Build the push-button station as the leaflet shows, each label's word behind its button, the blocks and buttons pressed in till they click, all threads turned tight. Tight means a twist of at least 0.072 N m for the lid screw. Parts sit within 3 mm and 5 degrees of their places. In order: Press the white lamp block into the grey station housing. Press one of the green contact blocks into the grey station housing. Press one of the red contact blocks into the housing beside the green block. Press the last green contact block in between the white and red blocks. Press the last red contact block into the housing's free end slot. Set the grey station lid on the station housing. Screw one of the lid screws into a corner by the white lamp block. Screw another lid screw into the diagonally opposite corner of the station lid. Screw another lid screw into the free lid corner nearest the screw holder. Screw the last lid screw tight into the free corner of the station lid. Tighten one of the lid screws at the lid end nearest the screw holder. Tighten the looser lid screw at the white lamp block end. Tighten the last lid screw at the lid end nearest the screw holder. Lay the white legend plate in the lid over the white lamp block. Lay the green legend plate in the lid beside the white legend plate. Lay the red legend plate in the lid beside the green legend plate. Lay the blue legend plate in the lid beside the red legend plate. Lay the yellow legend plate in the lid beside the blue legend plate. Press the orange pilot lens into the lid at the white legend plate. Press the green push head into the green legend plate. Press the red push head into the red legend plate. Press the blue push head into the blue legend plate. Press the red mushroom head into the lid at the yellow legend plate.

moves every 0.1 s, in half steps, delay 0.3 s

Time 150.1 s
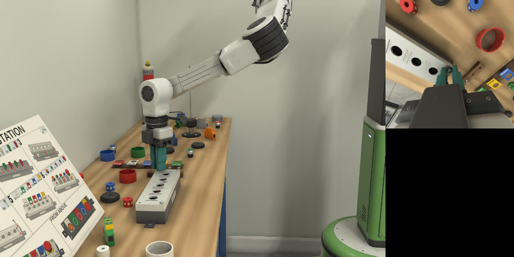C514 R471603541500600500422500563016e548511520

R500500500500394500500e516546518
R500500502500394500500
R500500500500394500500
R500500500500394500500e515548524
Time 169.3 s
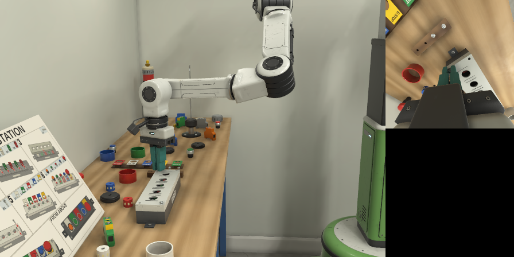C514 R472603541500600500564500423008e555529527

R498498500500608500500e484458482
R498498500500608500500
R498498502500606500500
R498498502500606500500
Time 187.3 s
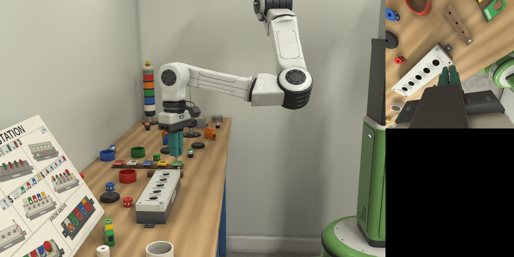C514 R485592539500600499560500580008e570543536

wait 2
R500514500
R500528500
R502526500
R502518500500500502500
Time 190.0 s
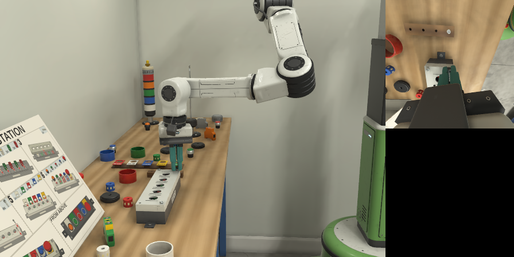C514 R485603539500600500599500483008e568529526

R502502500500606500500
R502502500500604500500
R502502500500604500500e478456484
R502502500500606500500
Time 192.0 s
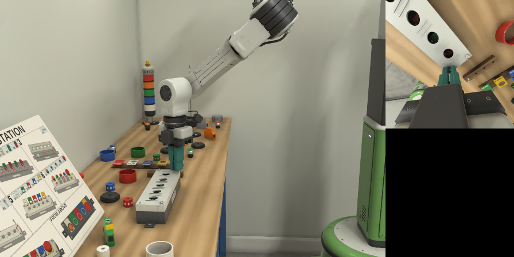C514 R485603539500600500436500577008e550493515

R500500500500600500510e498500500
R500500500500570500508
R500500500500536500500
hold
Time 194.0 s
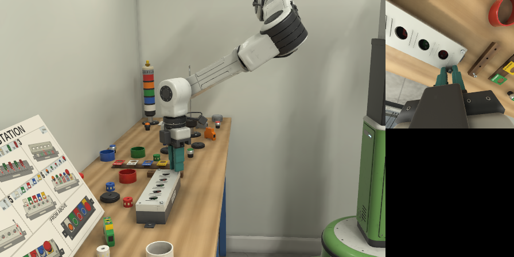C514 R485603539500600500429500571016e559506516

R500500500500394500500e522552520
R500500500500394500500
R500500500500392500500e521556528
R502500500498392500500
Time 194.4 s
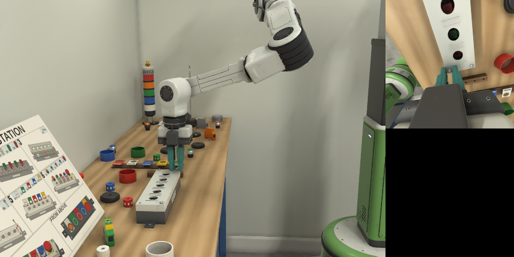C514 R485603539500600500401500488016e564518520

R500500502498392500500
R500500502500394500500e513558536
R500500500500394500500
R500500500500392500500
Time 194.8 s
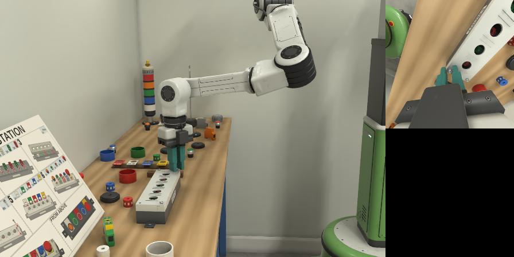C514 R485603539500600500440500420016e568529526

R500498500500392500500e505558546
R500500502500394500500
R500500500498394500500
R500500500498394500500e498524522
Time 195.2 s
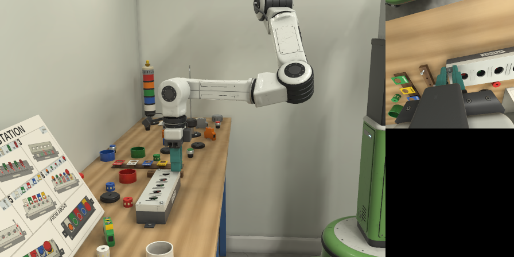C514 R485603539500600501517501401016e570542535

R500500500500392500500e498504504
R500500500500392500500e500498498
R500500502500392500500e500496496
R500500500500394500500e500498498
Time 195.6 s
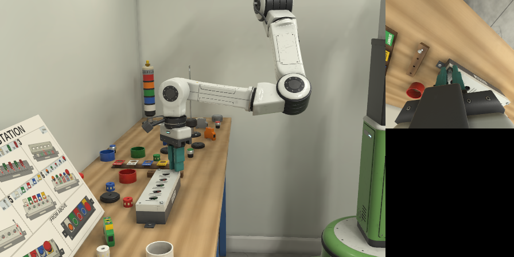C514 R485603539500600500576500436016e571548541

R500498500500394500500e500496498
R500500500500392500500e500502502
R500500500500392500500e498508506
R502500500500392500500
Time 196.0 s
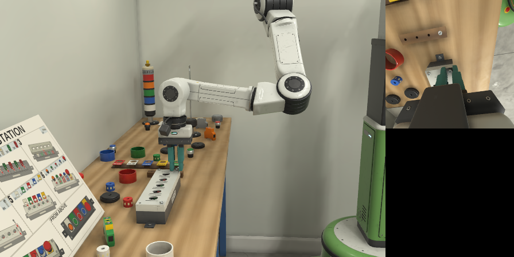C514 R485603539500600500599500510016e571548540

R500498500500398500484
R500500502500430500500
R500500500500466500500
R502500498500486500500
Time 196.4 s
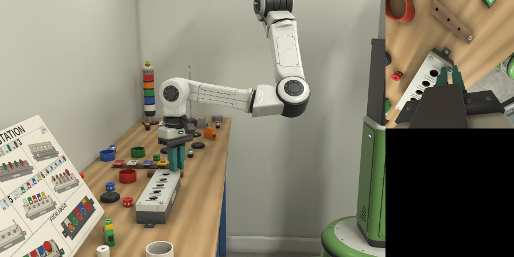C514 R485603539500600500562500578016e570553546

hold
R500500500
hold
hold
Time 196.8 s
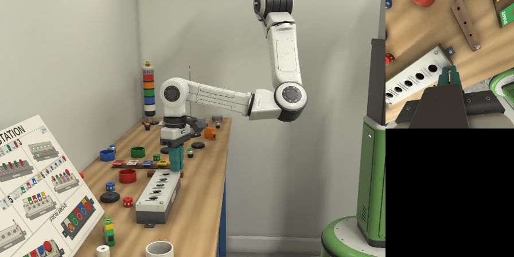C514 R485603539500600500549500587008e569555549

hold
R500500500500546500500
R500500500500590500500
R500500500500606500500
R500500500500608500500
R500500500500608500500
R500500500500608500500
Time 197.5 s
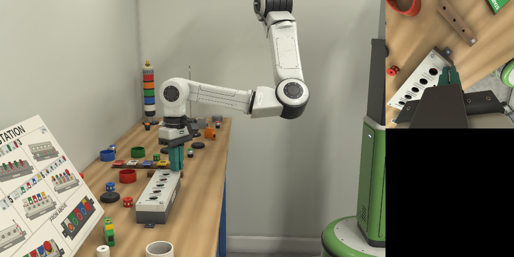C514 R485603539500600500580500559008e571548541

R500500500500608500500
R500500500500608500500
R500500500500608500500
R502500500500608500500
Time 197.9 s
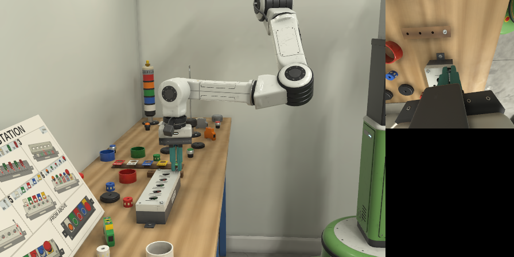C514 R485603539500600501598500482008e570536530

R502500500500608500500
R502500500500608500500
R502500500500606500500
R502500500500606500500
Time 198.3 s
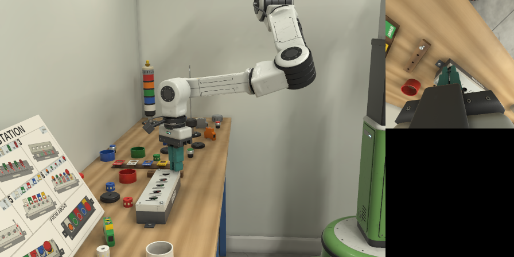C514 R485603539500600501546500411008e566523522

R502500500500608500500e478452484
R502500500500608500500
R502500500498608500500
R502500500498608500500
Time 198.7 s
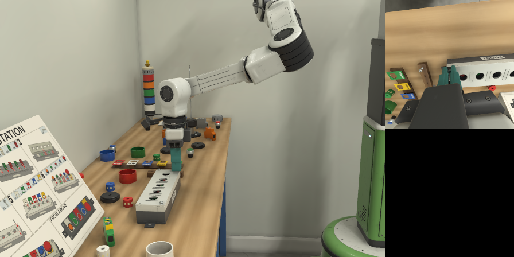C514 R485603539500600500468500405008e561511518

R502500500500608500500e472458493
R502500500500608498500
R502500500498608500500
R500500500498608500500e472464499
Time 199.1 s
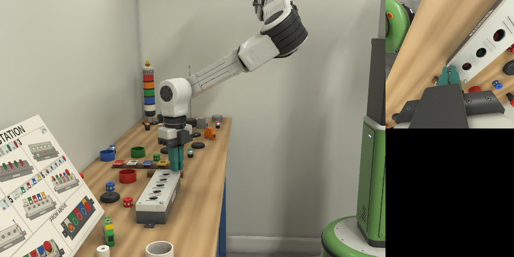C514 R485603539500600500414500449008e556501515

R500500500500608498500e486486500
R500500500500608498500e500500500
R500500500500608500500e498496500
R500500500500608500500e500500500
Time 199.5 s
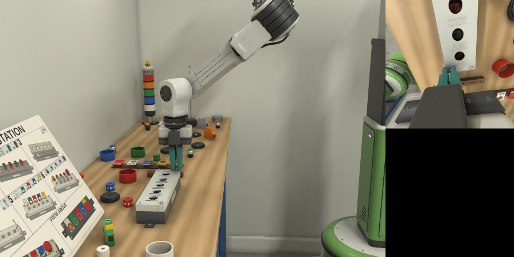C514 R485603539500600500404500527008e550494515

R500500500498608500500e498498500
R500500500500606500500e498498500
R500500500500608500500e502502500
R500500500500602500510e500500500
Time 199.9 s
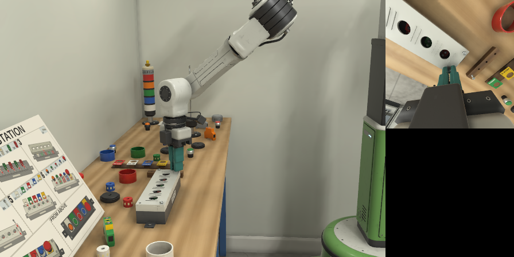C514 R485603539500600500453500589008e550494515

R500500500500570500508e500500500
R500500500500536500500e504504500
R500500500500514502500
hold
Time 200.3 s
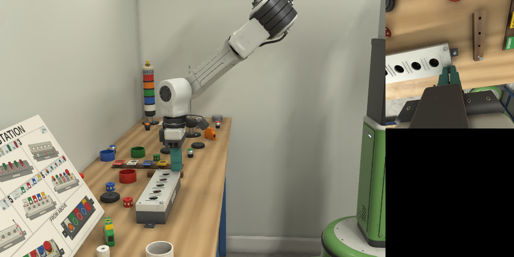C514 R485603539500600500527500596008e550494515

R500498500500500500500
hold
hold
hold
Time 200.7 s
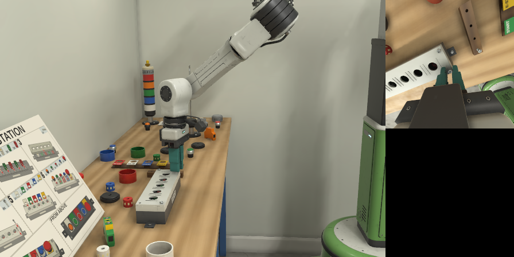C514 R485603539499600500536500593016e551494515

R500500500500456500500
R500500500500410500500e530538501
R500500500500394500500
R502500500500392500500e532552507
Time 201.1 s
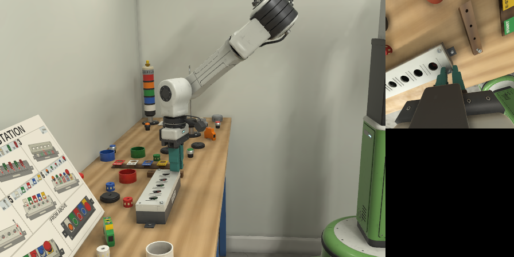C514 R485603539500600500524500597016e552495515

R500500500500392500500
R500500500500394500500
R500500500500394500500e526550513
R500500502500392500500
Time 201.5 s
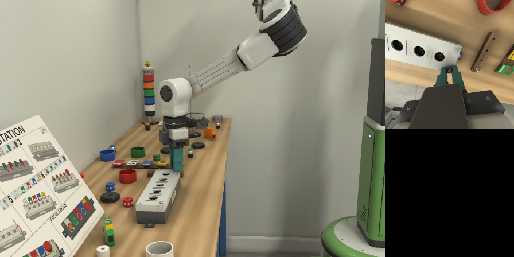C514 R485603539500600500447500585016e559506516

R500500500500392500500e524554519
R500500500500394500500
R502500500500394500500e521554524
R502500500500392500500
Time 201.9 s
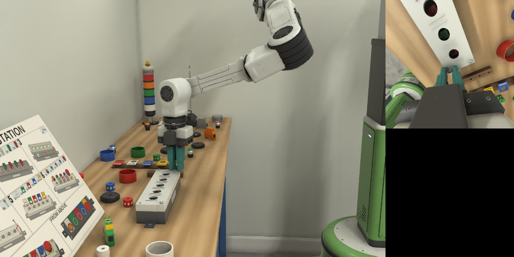C514 R485603539500600500402500520016e564517520

R500500500500392500500e517556532
R500500500500394500500
R500500502500394500500e511556538
R500500500500392500500
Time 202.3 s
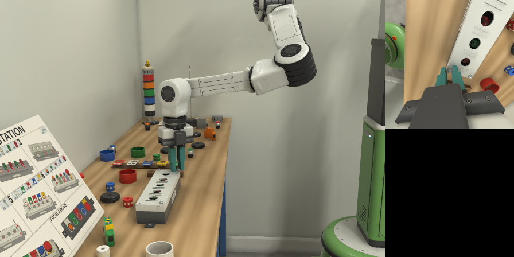C514 R485603539500600500424500436016e568529525

R500500500500392500500e505558544
R500500500500394498500
R500500502500394498500
R500500500498394500500e499534532
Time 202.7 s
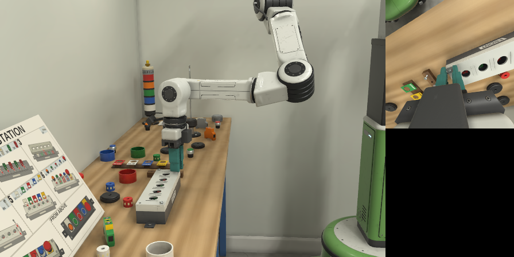C514 R485603539500600501494501400016e571541534

R500500500498392500500e500510510
R500500500500392500500e500500500
R500500500500394500500e498504506
R500500500500394500500e500504504
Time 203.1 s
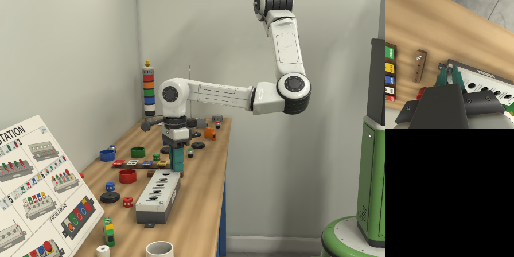C514 R485603539500600500560500420016e571548540

R500498500500392500500e500502500
R500498500500392500500e500500498
R500500500500392500500e500496496
R500500498500392500500
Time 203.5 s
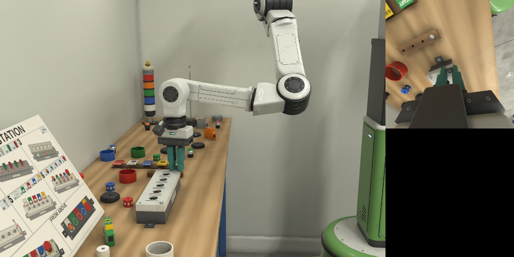C514 R485603539500600500599500487016e571548541

R500500500500394500500e493536540
R500500502500400500484
R502500500500430498500
R500500500500464498500
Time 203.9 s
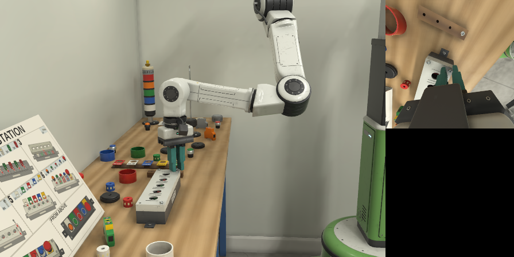C514 R485603539499600500572500570016e570552545

R500500500500486500500
hold
hold
hold
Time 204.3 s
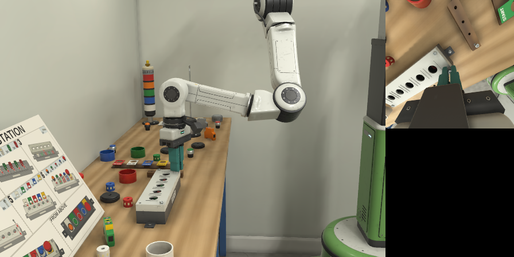C514 R485603539500600500551500586008e569556550

hold
R500500500500546500500
R500500500500590500500
R500500500500606500500
R500500500500606500500
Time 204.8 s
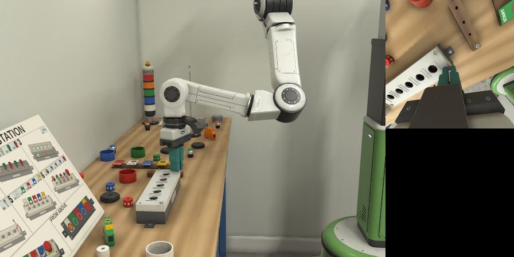C514 R485603539500600500562500578008e569555548

R500500502500606500500
R500498502500606500500
R500498502500606500500
R500500502500608500500
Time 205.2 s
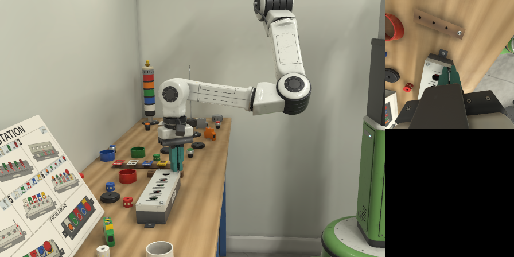C514 R485603539500600500599500510008e570544536

R502500502500608500500
R502500502500606500500
R502498500500606500500e485448470
R502498500500606498500
